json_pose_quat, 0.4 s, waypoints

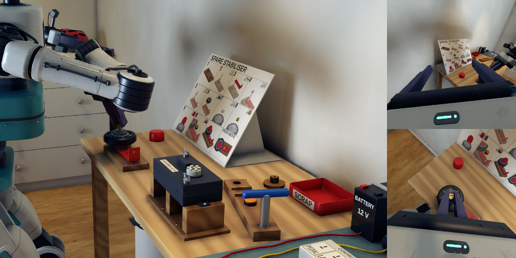R 356 43 104, 36 36 -86, 71 -71 0, 14. L 335 410 270, 80 -57 -17, -53 -81 24, 128. Base. Camera 122 -1586 560, 26 92 -28, 96 -27 2
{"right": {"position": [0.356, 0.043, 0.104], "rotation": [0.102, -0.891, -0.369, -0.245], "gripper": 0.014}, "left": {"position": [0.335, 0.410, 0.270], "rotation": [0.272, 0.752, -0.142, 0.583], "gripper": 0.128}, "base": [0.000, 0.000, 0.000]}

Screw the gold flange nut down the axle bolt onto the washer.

{"right": {"position": [0.356, 0.043, 0.103], "rotation": [0.101, -0.891, -0.369, -0.244], "gripper": 0.027}}
